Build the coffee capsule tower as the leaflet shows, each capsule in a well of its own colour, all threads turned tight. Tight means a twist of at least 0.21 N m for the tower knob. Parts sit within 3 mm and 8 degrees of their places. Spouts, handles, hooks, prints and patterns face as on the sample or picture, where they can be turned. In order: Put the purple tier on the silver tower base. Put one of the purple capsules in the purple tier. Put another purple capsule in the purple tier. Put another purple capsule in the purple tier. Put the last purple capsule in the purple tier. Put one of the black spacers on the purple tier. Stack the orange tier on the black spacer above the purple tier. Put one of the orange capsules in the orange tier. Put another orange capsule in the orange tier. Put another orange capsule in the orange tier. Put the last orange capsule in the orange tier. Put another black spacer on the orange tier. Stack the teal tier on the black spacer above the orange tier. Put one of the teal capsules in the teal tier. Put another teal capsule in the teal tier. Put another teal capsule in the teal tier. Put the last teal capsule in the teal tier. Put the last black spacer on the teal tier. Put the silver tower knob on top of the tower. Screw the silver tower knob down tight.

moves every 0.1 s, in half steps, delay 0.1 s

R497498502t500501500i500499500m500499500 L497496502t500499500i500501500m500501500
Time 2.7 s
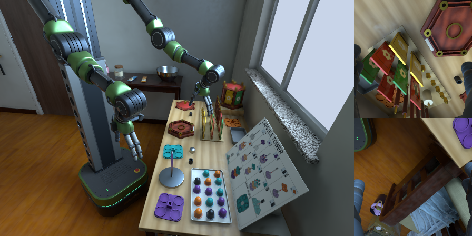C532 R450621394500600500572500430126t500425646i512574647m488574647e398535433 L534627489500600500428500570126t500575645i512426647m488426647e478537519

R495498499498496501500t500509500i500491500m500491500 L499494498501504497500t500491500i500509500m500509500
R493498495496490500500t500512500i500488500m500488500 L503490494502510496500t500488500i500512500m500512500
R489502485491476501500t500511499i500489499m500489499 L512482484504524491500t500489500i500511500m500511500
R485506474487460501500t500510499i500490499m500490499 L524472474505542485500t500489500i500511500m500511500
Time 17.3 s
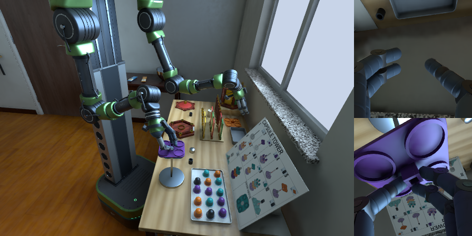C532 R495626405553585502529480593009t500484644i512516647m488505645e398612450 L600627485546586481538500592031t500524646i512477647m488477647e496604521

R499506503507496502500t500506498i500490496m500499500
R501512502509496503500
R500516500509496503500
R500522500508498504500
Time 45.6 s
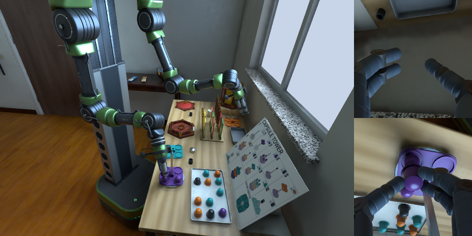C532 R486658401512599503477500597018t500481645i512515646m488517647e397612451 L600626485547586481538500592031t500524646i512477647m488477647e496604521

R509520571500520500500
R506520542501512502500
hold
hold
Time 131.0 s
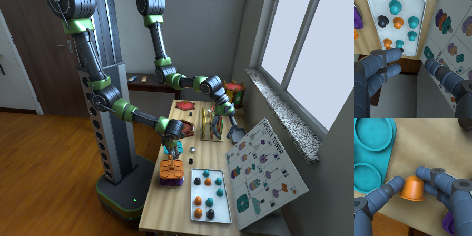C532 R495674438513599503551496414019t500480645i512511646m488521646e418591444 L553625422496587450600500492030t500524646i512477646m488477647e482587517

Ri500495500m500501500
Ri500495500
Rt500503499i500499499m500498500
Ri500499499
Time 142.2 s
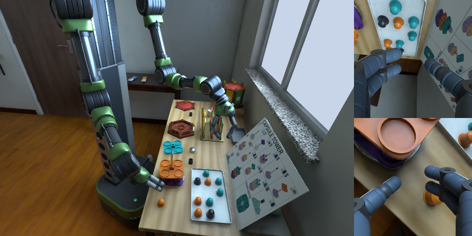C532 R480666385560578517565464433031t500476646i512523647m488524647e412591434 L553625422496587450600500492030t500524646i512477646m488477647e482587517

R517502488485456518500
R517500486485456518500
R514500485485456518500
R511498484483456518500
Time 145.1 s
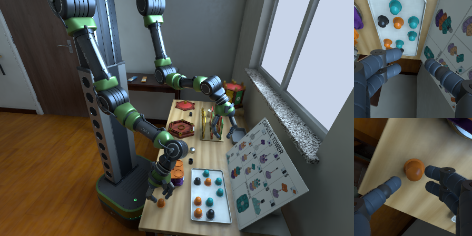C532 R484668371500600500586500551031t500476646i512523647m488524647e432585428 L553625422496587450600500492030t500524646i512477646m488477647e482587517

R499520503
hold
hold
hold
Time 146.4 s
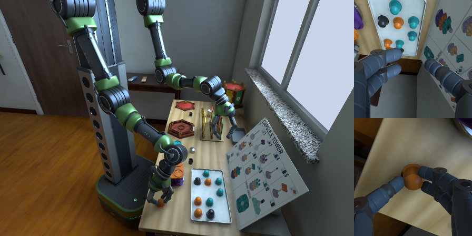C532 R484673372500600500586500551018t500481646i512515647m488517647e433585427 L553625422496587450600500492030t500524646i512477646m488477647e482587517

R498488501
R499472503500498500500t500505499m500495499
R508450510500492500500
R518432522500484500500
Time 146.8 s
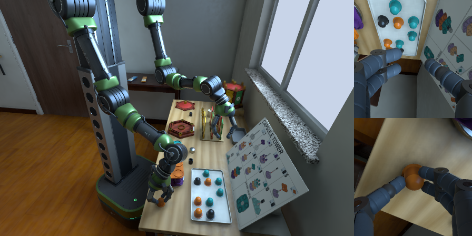C532 R484670371500600500586500551018t500482645i512516646m488518647e432585427 L553625422496587450600500492030t500524646i512477646m488477647e482587517

R533424536500472500500m500494498
R545422546500462500500i500496499
R552426555500456500500
R554430560500454500500
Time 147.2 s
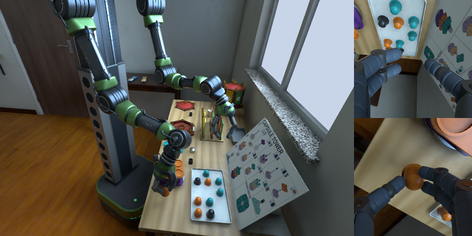C532 R489658377500600500576500565017t500482646i512515646m488517647e430587432 L553625422496587450600500492030t500524646i512477646m488477647e482587517

R553440567500452500500
R552452574500452500500
R542464577500456500500
R533474573500460500500
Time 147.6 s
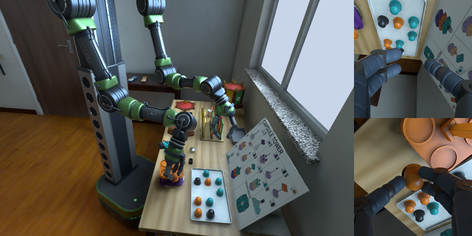C532 R498649388500600500556500583017t500482646i512515646m488517647e429588436 L553625422496587450600500492030t500524646i512477646m488477647e482587517

R521488556500470500500
R511502539500480500500
R502508520
hold
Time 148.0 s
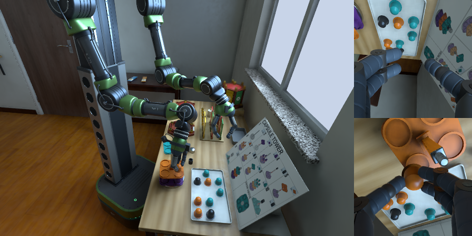C532 R502648397500600500542500591017t500482646i512515646m488517647e427589440 L553625422496587450600500492030t500524646i512477646m488477647e482587517

R499502504
hold
hold
hold
R499506503
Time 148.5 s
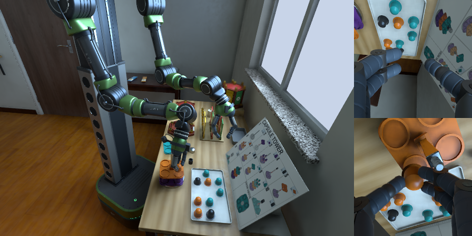C532 R502648397500600500541500591017t500482646i512515646m488517647e427589440 L553625422496587450600500492030t500524646i512477646m488477647e482587517

R499516504
R500530506
R502538506
R501536504
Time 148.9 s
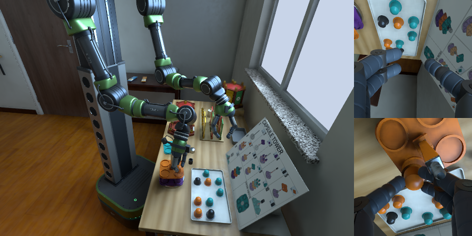C532 R502651398500600500541500591017t500482646i512515646m488517647e427589440 L553625422496587450600500492030t500524646i512477646m488477647e482587517

R499528504
R499516503
hold
R498502501
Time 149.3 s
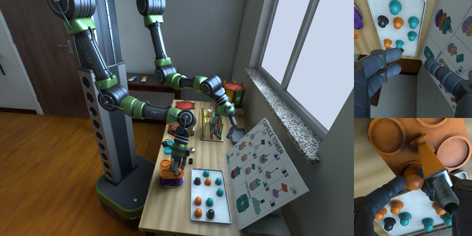C532 R502656398500600500541500591017t500482646i512515646m488517647e428589440 L553625422496587450600500492030t500524646i512477646m488477647e482587517

hold
hold
hold
Ri500498500m500496499 L499500511503498501500
Rt500501500i500499500m500499500 L502502525506496500500
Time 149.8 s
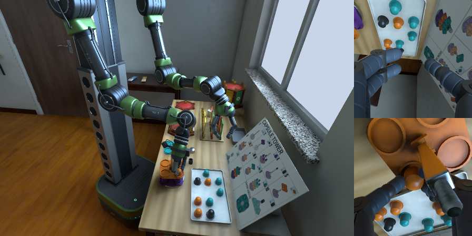C532 R502656398500600500541500591017t500482646i512515646m488517647e428589440 L553625422496587450600500492030t500524646i512477646m488477647e482587517

Rt500499500i500501500m500501500 L505504549515492499500
Rt500498500i500502500m500502500 L509508571521488499500
Rt500497500i500504500m500503500 L512510593527484499500
Rt500496500i500505500m500504500 L513514609532482500500
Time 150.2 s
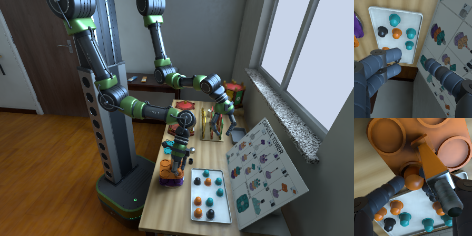C532 R502656398500600500541500591021t500480646i512517647m488519647e428589440 L554626430498590457600500497030t500524646i512477646m488477647e481587519

Rt500496500i500506500m500504500 L515514609534482500500
R498496501 L512512599530484501500
R498486501 L509510577523488501500
R500472500 L507506554517492501500
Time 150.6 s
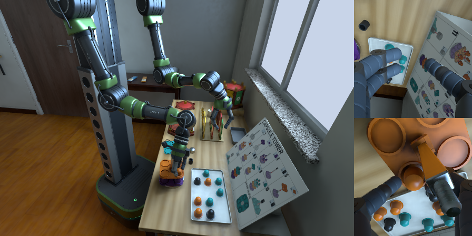C532 R502656398500600500541500591030t500476646i512523647m488523647e428589440 L557628448501596473600500506030t500524646i512477646m488477647e479589523

R507456502500496500500m500500499 L502504531
R519450500499490498500
R544468500499478496500
R571494498498468492500
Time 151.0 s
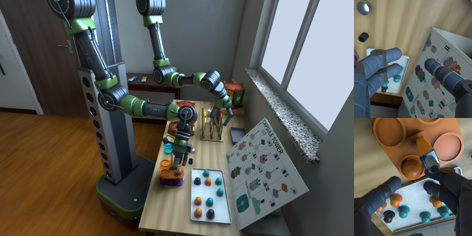C532 R504650398500600500538500592031t500476646i512523647m488523647e428588440 L557629453502598479600500509030t500524646i512477646m488477647e479589524

R590518498497458491500
R601526499499454490500 L500498500
R601532499499452490500
R601534499498452488500
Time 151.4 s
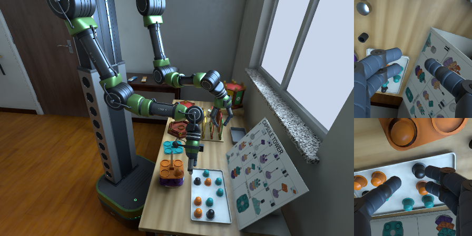C532 R519652398505600499516500599031t500476646i512523647m488523646e435586439 L557629453502598479600500509030t500524646i512477646m488477647e479589524

R594536498500456487500
R586536499501460489500
R561534499499470492500
R538532500500482494500
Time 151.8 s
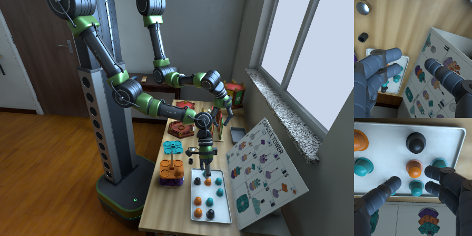C532 R535658397510599501492500600031t500476646i512523647m488523646e445581437 L557629453502598479600500509030t500524646i512477646m488477647e479589524

R515524501
hold
hold
hold
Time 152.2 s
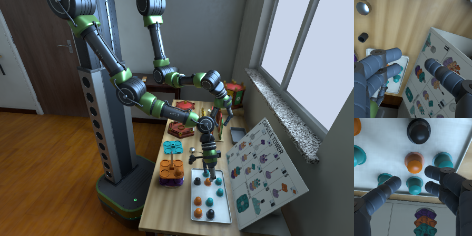C532 R538662397512599502486500599031t500476646i512523647m488523646e450579436 L557629453502598479600500509030t500524646i512477646m488477647e479589524

hold
hold
R498498501500498500500
R497498499
hold
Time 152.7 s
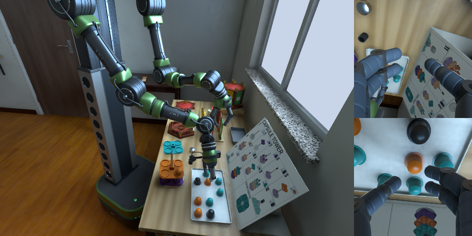C532 R538662397512599502486500599031t500476646i512523647m488523646e450579435 L557629453502598479600500509030t500524646i512477646m488477647e479589524

hold
hold
R496508501
R497520503
R497536503
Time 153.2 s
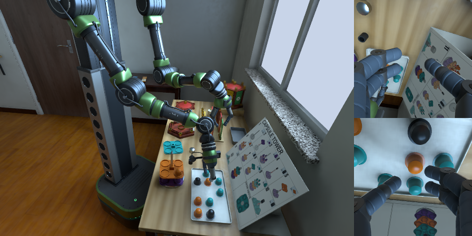C532 R538662397512599502485500599031t500476646i512523647m488523646e450579435 L557629453502598479600500509030t500524646i512477646m488477647e479589524

R497546503
R496544501
R496534501
R496520501
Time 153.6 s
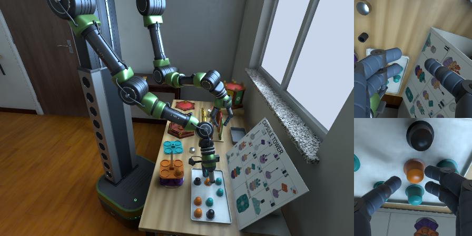C532 R538669397512599502486500599031t500476646i512523647m488523646e453577435 L557629453502598479600500509030t500524646i512477646m488477647e479589524

hold
hold
hold
hold
Rt500506500i500494500m500495500
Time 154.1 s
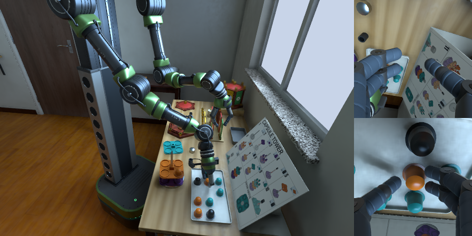C532 R538672397512599502485500599031t500476646i512523647m488523646e455576434 L557629453502598479600500509030t500524646i512477646m488477647e479589524

hold
Rt500506500i500494500m500495500
Rt500506500i500494500m500495500
Rt500501500i500494500m500499500
